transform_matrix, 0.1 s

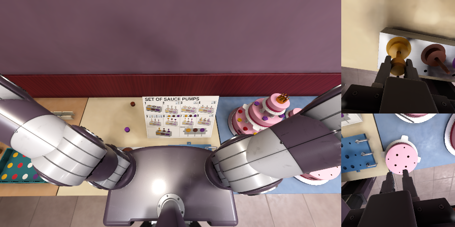R 138 -413 318, 0 0 -100, 0 -100 0, 21. L 160 353 197, 0 -1 -100, 1 -100 1, 31. Base. Head 0 62. Camera 4 0 884, 47 0 -88, 0 -100 0
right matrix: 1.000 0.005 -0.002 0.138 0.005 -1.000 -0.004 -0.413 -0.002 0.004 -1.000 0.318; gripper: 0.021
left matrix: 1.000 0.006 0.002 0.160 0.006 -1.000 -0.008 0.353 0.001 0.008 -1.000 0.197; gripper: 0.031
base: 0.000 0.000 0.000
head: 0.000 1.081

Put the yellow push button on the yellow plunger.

left matrix: 1.000 0.006 0.002 0.160 0.006 -1.000 -0.008 0.352 0.002 0.008 -1.000 0.196; gripper: 0.022
